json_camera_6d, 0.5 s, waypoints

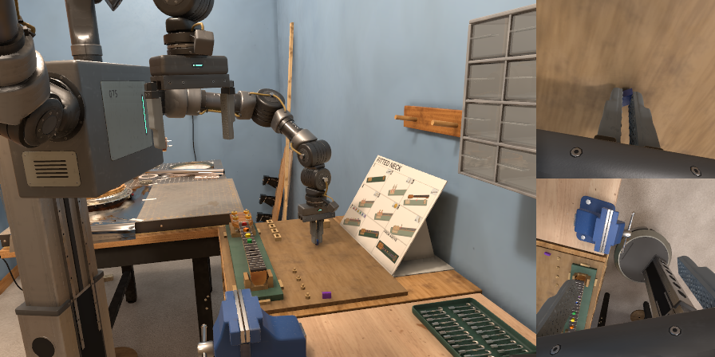R -115 -67 618, 4 97 23, -78 18 -60, 110. L 160 198 1280, 5 97 24, -95 12 -29, 9. Base. Camera 1417, -4 -97 -23
{"right": {"position": [-0.115, -0.067, 0.618], "rotation": [0.622, 0.159, -0.767, -0.782, 0.177, -0.597], "gripper": 0.110}, "left": {"position": [0.160, 0.198, 1.280], "rotation": [0.307, 0.212, -0.928, -0.951, 0.116, -0.288], "gripper": 0.009}, "base": [0.000, 0.000, 0.000]}

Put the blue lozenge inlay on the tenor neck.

{"right": {"position": [-0.115, -0.068, 0.618], "rotation": [0.622, 0.159, -0.767, -0.782, 0.177, -0.597], "gripper": 0.110}, "left": {"position": [0.106, 0.148, 1.222], "rotation": [0.752, 0.120, -0.648, -0.658, 0.208, -0.724], "gripper": 0.000}, "base": [0.000, 0.000, 0.000]}
